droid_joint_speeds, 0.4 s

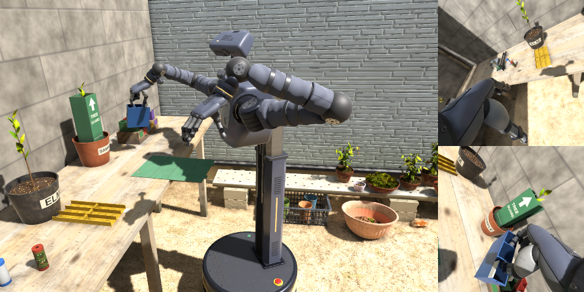R joints 76 84 -52 125 70 -79 28, 474 -382 272, 15 -21 -97, 98 14 12, 22, tips 15 20 124, 15 70 126, 7 44 63, -10 42 56, -22 42 51. L joints 62 119 -27 127 113 -76 21, 317 410 351, 0 0 -100, -100 0 0, 96, tips 15 12 123, 21 -106 124, 4 -106 125, -13 -107 122, -28 -104 102. Torso joints 688. Base. Camera 529 1264 688, -26 -88 -39, -95 30 -4

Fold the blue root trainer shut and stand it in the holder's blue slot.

[-0.04, 0.44, 0.10, -0.52, 0.35, 0.08, -0.24, 0.92, 0.000, 0.000, 0.000, 0.000, 0.000, 0.000, 0.000, 0.000, 0.000, 0.000, 0.000, 0.000, 0.000, 0.000, 0.000, 0.00, 0.00, 0.00, 0.00, 0.00, 0.00, 0.00, 0.00, 0.000, 0.000, 0.000, 0.000, 0.000, 0.000, 0.000, 0.000, 0.000, 0.000, 0.000, 0.000, 0.000, 0.000, 0.000, 0.000, 0.000, 0.000, 0.000]
